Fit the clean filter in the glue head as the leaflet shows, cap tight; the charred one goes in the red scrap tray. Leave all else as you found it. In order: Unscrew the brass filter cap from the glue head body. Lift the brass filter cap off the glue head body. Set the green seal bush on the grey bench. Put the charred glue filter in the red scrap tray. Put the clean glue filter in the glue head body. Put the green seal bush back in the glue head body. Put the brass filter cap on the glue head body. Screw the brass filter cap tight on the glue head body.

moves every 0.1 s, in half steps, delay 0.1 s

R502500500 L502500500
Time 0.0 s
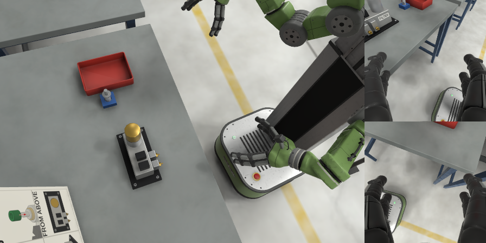C565 R532703449456583464431495572126t518426647i518574647m482574647r482426647e615687431 L570711335432553551558495581126t518574647i518426647m482426647r482574647e668699352

B504498498
B515493492
R498500500 B529486485
B540480480
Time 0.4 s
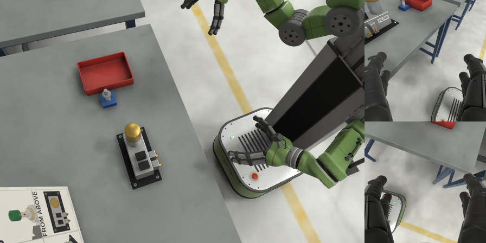C565 R529702451455582465433494574126t518426647i518574647m482574647r482426647e609687432 L564710337433552553560496580126t518574647i518426647m482426647r482574647e660699351

B546476477
L488502502 B548476476
B543478478
B533483483
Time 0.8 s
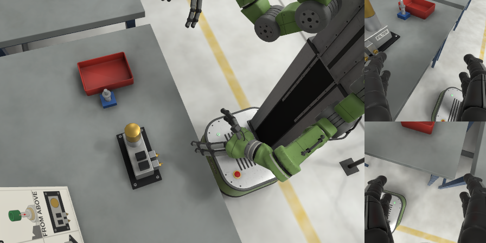C565 R507704461454583468438495578126t518426647i518574647m482574647r482426647e589687436 L534712344438553557565495576126t518574647i518426647m482426647r482574647e634699351

B520490490
hold
hold
hold
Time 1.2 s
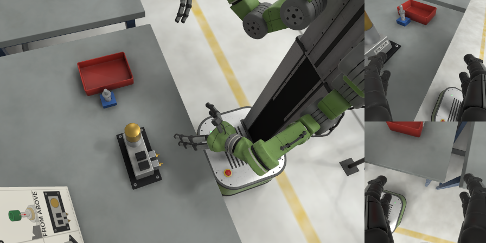C565 R504703463453582469439495579126t518426647i518574647m482574647r482426647e585687436 L529711346438553558567495574126t518574647i518426647m482426647r482574647e628699352

hold
hold
hold
hold
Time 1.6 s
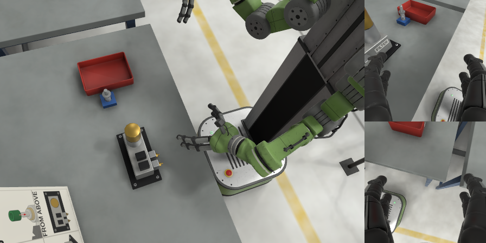C565 R504703463453583469439495579126t518426647i518574647m482574647r482426647e584687437 L529711346438553558567495574126t518574647i518426647m482426647r482574647e628699352

hold
hold
hold
R490494480500502500500t500504500i500496500m500496500r500504500 L492492498484512508500t500495500i500505500m500505500r500495500
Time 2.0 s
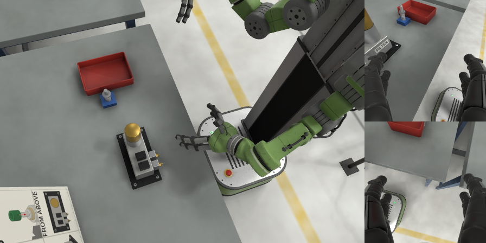C565 R504703463453583469439495579126t518426647i518574647m482574647r482426647e584687437 L529711346438553558567495574126t518574647i518426647m482426647r482574647e628699352

R473488459498504500500t500510500i500490500m500490500r500510500 L480486496466524517500t500490500i500510500m500510500r500490500
R459484439498506502500t500512500i500489500m500489500r500511500 L472482495452536525500t500489500i500512500m500512500r500488500
R450480425498508502500t500510500i500489500m500489500r500511500 L466478495443546529500t500490500i500511500m500511500r500489500
R448478419498508502500t500507500i500489500m500489500r500511500 L464474495439552531500t500493500i500511500m500511500r500489500
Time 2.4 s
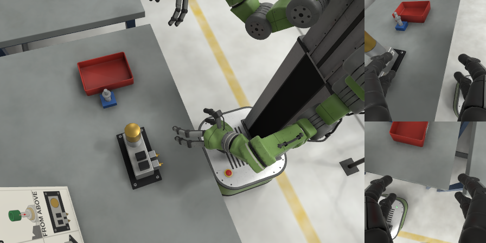C565 R496700451451582470443496582106t518439647i518561647m482561647r482439647e584687437 L523708345443561555581530551106t518561647i518439647m482439647r482561647e620700346

R448478417498508504500t500505500i500489500m500489500r500511500 L464474493439556529500t500495500i500511500m500511500r500489500
R446480415496508504500t500505500i500489500m500489500r500511500 L462474495439558529500t500495500i500511500m500511500r500489500
R446482415496508504500t500506500i500489500m500489500r500511500e466504505 L462474495441562527500t500494500i500511500m500511500r500489500
R446482417496508504500t500507500i500489500m500489500r500511500e458506501 L464478495444564525500t500492500i500504500m500504500r500496500e458496485
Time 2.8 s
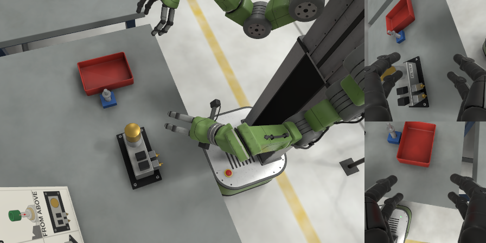C565 R484696433448581472448496585085t518446647i518547647m482547647r482453647e579688438 L515703343451573547580559492085t518554647i518453647m482453647r482547647e606699339

R446484415496508504500t500508500i500489500m500489500r500511500 L464478495446564523500t500491500i500505500m500505500r500495500e432480481
R446484415496508502500t500509500i500489500m500489500r500511500 L462478495446568521500t500491500e424480482
R446488415496508502500t500509500i500495500m500495500r500505500e468498493 L462480495448570519500t500499500i500508500m500508500r500492500e424480486
R444488415496508504500t500509500i500496500m500496500r500504500e452488479 L464482495450570517500t500487498i500527495m500527495r500473495e434470491
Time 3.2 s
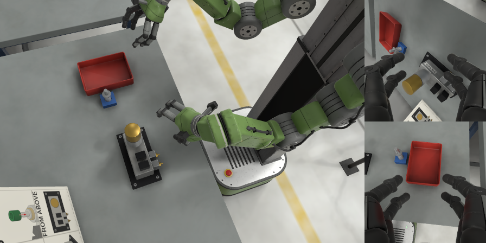C565 R471693415445580474454497589062t518457647i518535647m482535647r482465647e569687436 L507699342460583539550556434070t518544647i518458647m482458647r482542647e590694336

R446488415496508504500t500510500e445492473 L464482495452572517500t500499500i500499500m500500499r500500499e442460497
R446488415496508504500t500508499i500484497m500484497r500516497 L464482495454576515500t500499500i500492501m500492501r500508501
R446492415496508504500t500502500i500499500m500499500r500501500 L464484495458578513500t500504501m500486502r500514502
R446496417496508504500t500501500 L464486495460578511500t500501500i500495500
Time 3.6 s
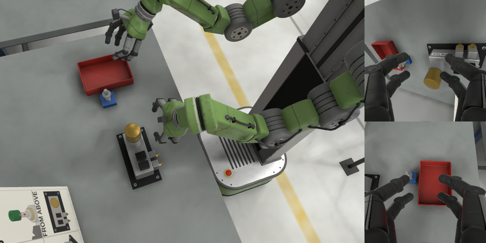C565 R459692396443578476459499591044t518467647i518527646m482527646r482473646e557685429 L499696340470591530497530405065t518541647i518460647m482460647r482540647e578686335

R450496421496508504500i500506501m500506501 L464486497462578509500
R463504441 L464488497462580507500
R477510462498502502500 L466488495466582505500
R492508484498502502500 L466488497468582503500
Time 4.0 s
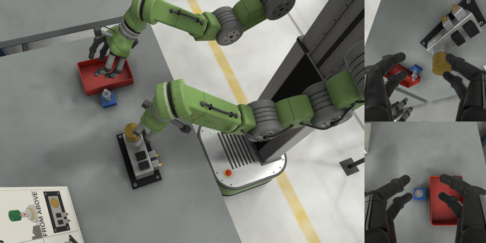C565 R450693383441577477463500593049t518467647i518532647m482532647r482467647e549682423 L490694339481596520440504420067t518542647i518458647m482458647r482542647e568674337

R500502496 L464490497470584501500
L464492497474586499500
L464494495476584496500
L464494495478582494500
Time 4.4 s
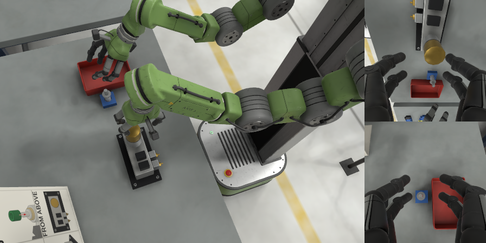C565 R449693382440577477464500593049t518467647i518533647m482533647r482467647e550682423 L482693338492599509404495472067t518542647i518458647m482458647r482542647e557664339

L466496495482578492500
L476504496488562494500
L486510498492544496500
L494508500496522498500
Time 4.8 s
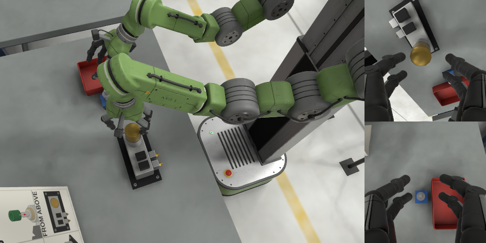C565 R449693382440577477464500593049t518467647i518533647m482533647r482467647e550682423 L476694337500600501402500520067t518542647i518458647m482458647r482542647e548659341

hold
L504498500500500502500
hold
hold
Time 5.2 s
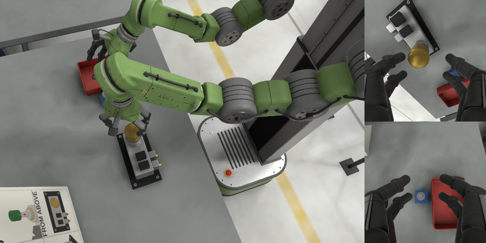C565 R449693382440577477464500593049t518467647i518533647m482533647r482467647e550682423 L476694337500600500403500522067t518542647i518458647m482458647r482542647e548660341

hold
L506498500
R504496500 L506496498
L506496500
hold
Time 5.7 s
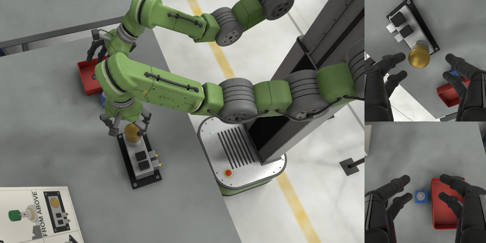C565 R449693383440577477464500593049t518467647i518533647m482533647r482467647e550682423 L476694337500600500402500522067t518542647i518458647m482458647r482542647e548660341

L504498500
hold
L510508498500516500500t500494500i500506500m500505500r500495500
L522524494500542500500t500489500i500511500m500511500r500489500
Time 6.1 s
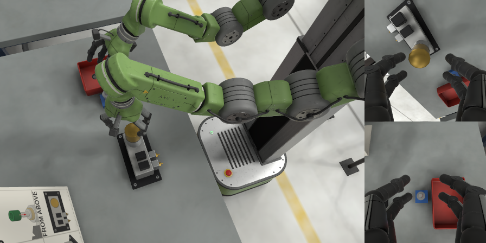C565 R449693382440577477464500593049t518467647i518533647m482533647r482467647e550682423 L476695337500600500404500527065t518540647i518459647m482459647r482541647e549660341

L524542494500558500500t500488500i500512500m500512500r500488500
L514556496500564500500t500488500i500512500m500512500r500488500e516540500
Re498498498 L506552498500550500500t500488500i500512500m500513500r500487500e508532500
L502530500500524500500t500489500i500512500m500513500r500487500
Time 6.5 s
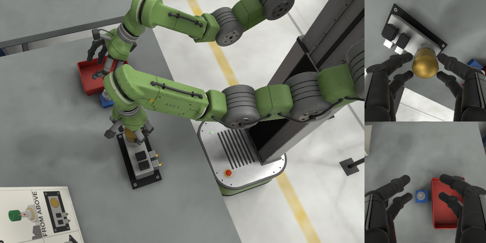C565 R450693382440577477464500593049t518467647i518533647m482533647r482467647e550682423 L479706336500600500423500563034t518525647i518474647m482474647r482526647e552668340

L502510500t500492497i500512496m500512496r500488496
Lt500480490i500530485m500530485r500471486
Lt500468482i500545471m500545471r500457472
R502500500 Lt499467482i500545471m500545471r500455471
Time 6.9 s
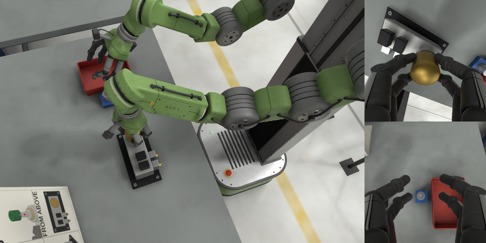C565 R450693382440577477464500593049t518467647i518533647m482533647r482467647e550682423 L479707336500600500424500566025t519520645i518479645m482479645r482521645e552669340

Lt499471485i500541476m500540476r500460476
L504498500500474500500t499469483i500544472m500544472r500456472
L504498500500430502500
L504498500500398502500
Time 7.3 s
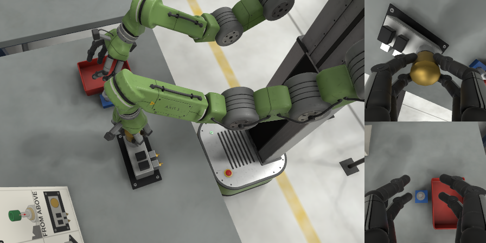C565 R449693383440577477464500593049t518467647i518533647m482533647r482467647e550682423 L479707336500600500411500546024t520520645i518479645m482479645r482521645e553669340

L504498500500386500500
L502498500500384500500t498471485i500542475m500541475r500459475
L502498500500386500500t498471484i500542474m500542475r500458474
L504498500500386500500t498469483i500545471m500544472r500456472
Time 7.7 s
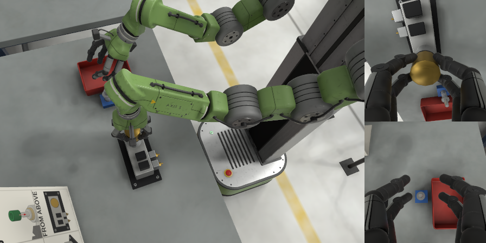C565 R450693383440577477464500593049t518467647i518533647m482533647r482467647e550682423 L479707336500600500407500464024t520520645i518479645m482479645r482521645e553666340

L504498500500386500500e502490500
L504498500500388500500
L504498500500388500500
L504498500500388500500
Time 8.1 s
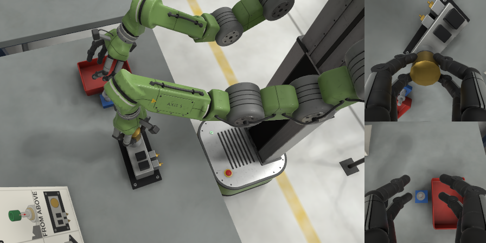C565 R449693383440577477464500593049t518467647i518533647m482533647r482467647e550682423 L479707336500600500465500406024t520520645i518479645m482479645r482521645e554663340

L504498500500386500500
L504498500500386500500e502486500
L504498500500386500500
L504498500500388500500
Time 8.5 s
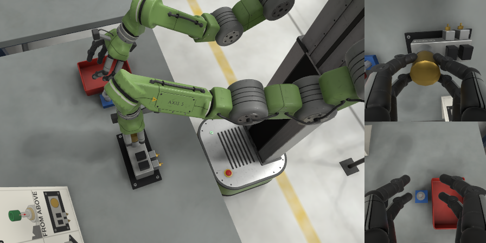C565 R449693383440577477464500593049t518467647i518533647m482533647r482467647e550682423 L479707336500600500548500412024t520520645i518479645m482479645r482520645e555659341

L504498500500388500500
L504498500500386500500e498484500
L504498500500386500500
L504498500500388500500
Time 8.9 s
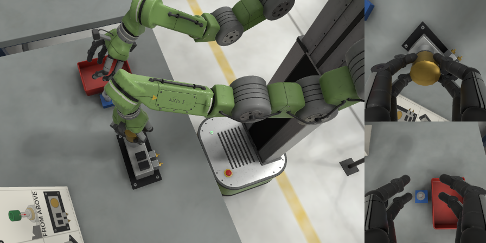C565 R449693383440577477464500593049t518467647i518533647m482533647r482467647e550682423 L479707336500600500598500478024t520520645i518479645m482479645r482520645e556655341

L504498500500388500500
L504498500500386500500
L504498500500386500500e500486498
L504498500500388502500e500498498
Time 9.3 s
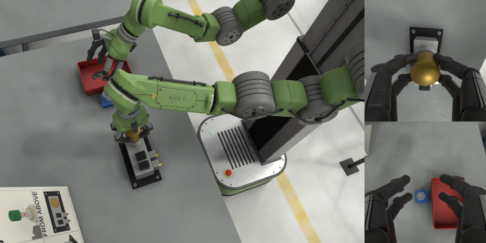C565 R449693383440577477464500593049t518467647i518533647m482533647r482467647e550682423 L479707336500600500581500559024t520520645i518479645m482479645r482520645e556651341

L504498500500388502500e498502498
L504498500502386500500e498498498
L504498500502386500500e496500498
L504498500500412500500
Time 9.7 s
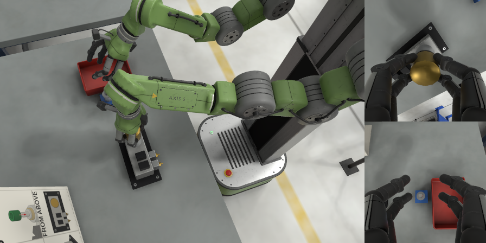C565 R449693383440577477464500593049t518467647i518533647m482533647r482467647e550682423 L479707336500600500510500600024t520520645i518479645m482479645r482521645e556651341

Re496498498 L504498500500458500500e496504500
Li501545471m501544472r501456472
Lt498471485i501542474m501541475r501459475
Lt498477490i502535482m502534483r502466483
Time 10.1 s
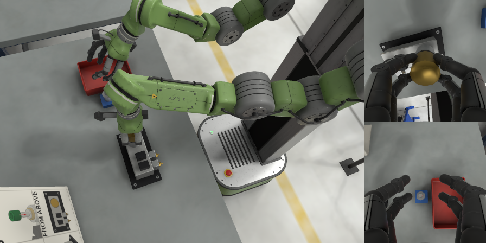C565 R449693383440577477464500593049t518467647i518533647m482533647r482467647e550682423 L479707336500600500491500600024t519520645i518479645m482479645r482521645e556652341

L504498500500498500500t499488496i501519493m501519493r501481493
L504498500500492500500t500499500i500501500m500501500r500499500
Lt500501500i500499500m500499500r500501500
L502498500500504502500i500499500
L502500500500514500500t500501500i500499500m500499500r500501500
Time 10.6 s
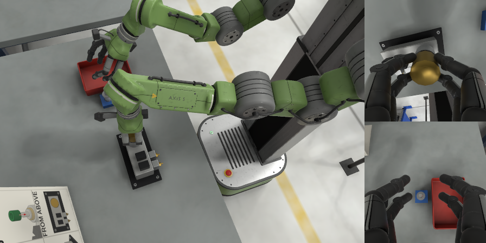C565 R450693383440577477464500593049t518467647i518533647m482533647r482467647e550682423 L479707336500600500488500599029t520522646i518477646m482477646r482523646e556651341

L502500500500522500500t500502500i500499500m500498500r500501500
L502500500500546500500t499510500i500491500m500491500r500510500
L502500500500584500500t499515500i500486500m500486500r500514500
L502498500500610500500i500489500
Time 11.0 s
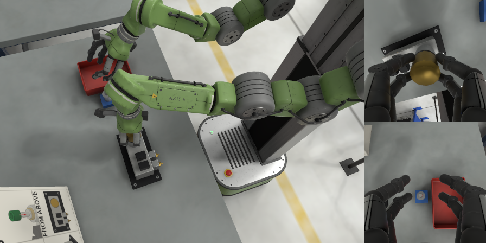C565 R450693383440577477464500593049t518467647i518533647m482533647r482467647e550682423 L479707336500600500516500599041t519529646i518472646m482471646r482529646e556653341

L502496500500618500500t499505501i500495501m500495501r500505501
L502498500500618500500t500500501
L502498500500618500500
L502498500500618500500t500499500
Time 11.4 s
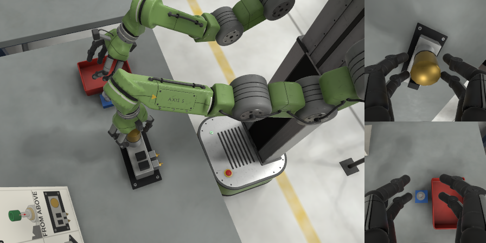C565 R450693383440577477464500593049t518467647i518533647m482533647r482467647e550682423 L479707336500600500586500551057t519537647i518464647m482463647r482537647e555656341

R502498500 L502498500500618500500
L504498500500618500500
L504498500500618500500
L502500500500618500500
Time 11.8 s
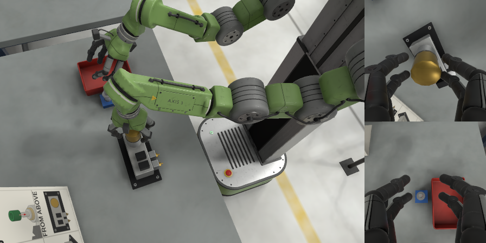C565 R449693383440577477464500593049t518467647i518533647m482533647r482467647e550682423 L479707336500600500594500465056t519536646i518464647m482464647r482536647e555660341

L502498500500618500500
L504498500500618500500
L504498500500618500500
L502498500500618500500
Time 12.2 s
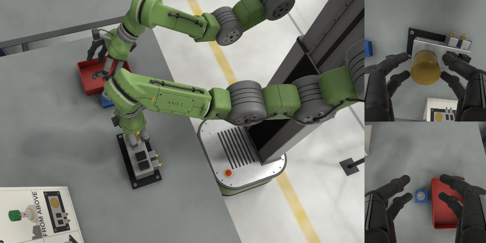C565 R449693383440577477464500593049t518467647i518533647m482533647r482467647e550682423 L479707336500600500532500405056t519536646i518464647m482464647r482536647e554663340

L502498500498618500500
L502500500498618500500
L504500500500618500500
L504498500500592500500
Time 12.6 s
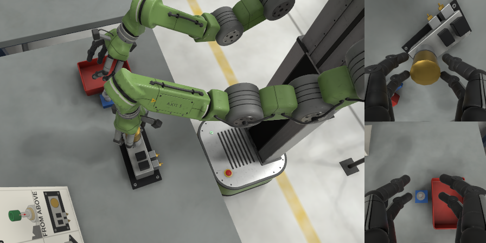C565 R449693383440577477464500593049t518467647i518533647m482533647r482467647e550682423 L479707336500600500447500415056t519536646i518464647m482464647r482536647e553666340

L504498500500544500500
hold
L502498500500500500500
hold
